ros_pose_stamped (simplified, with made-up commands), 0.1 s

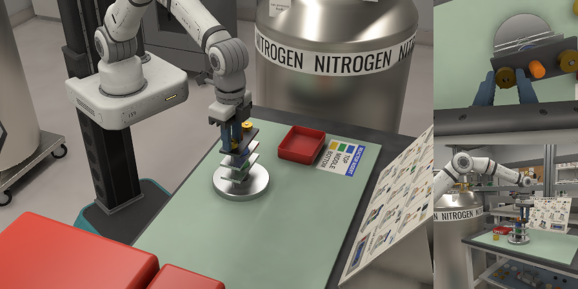R 705 -68 171, -1 0 -100, -25 97 0, 29. Base. Camera 1519 -741 900, -65 50 -57, 64 77 -5
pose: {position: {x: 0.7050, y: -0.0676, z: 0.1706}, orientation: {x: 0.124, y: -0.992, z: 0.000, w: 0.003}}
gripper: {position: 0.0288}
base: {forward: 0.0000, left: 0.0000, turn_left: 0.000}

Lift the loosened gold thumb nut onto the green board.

pose: {position: {x: 0.7040, y: -0.0683, z: 0.1722}, orientation: {x: 0.348, y: -0.938, z: -0.003, w: 0.001}}
gripper: {position: 0.0157}
